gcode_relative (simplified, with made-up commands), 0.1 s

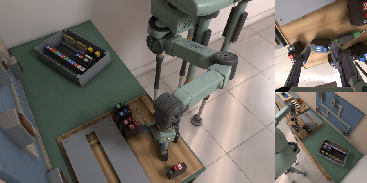R 528 422 117, 0 0 -100, -40 -92 0, 54. Base. Camera 792 680 923, -32 -51 -80, -84 54 -1

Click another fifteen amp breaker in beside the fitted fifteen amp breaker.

G91 G1 X-0.2 Y0.4 Z-9.2
